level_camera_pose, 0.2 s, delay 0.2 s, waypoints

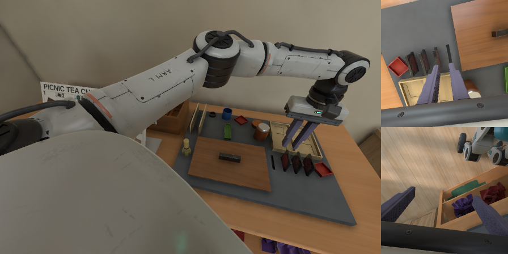R 366 230 -229, 0 100 0, -65 0 76, 128. L 339 400 335, -1 100 -1, -96 -1 29, 21. Base. Head 49 44. Camera 532, 0 69 72, 100 0 0
R591557193500600500435500576128 L585600334499600499404499529021 B500500500 E500500

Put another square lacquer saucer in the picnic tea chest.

L589604331500600499403500524021
